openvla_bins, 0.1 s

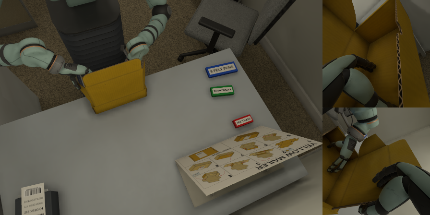R -271 -81 847, 19 66 73, 98 -18 -9, 49, tips 13 6 105, 18 68 105, 3 67 105. L -166 -100 1052, -7 40 91, 50 -78 38, 81, tips 14 7 103, 18 -90 104, 4 -91 106. Base. Camera 1760, 6 -37 -93

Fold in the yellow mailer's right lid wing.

128 128 128 128 128 128 136 128 129 128 128 128 128 128 128 128 128 128 128 128 128 128 255 128 128 128 128 128 128 128 128 128 128 128 128
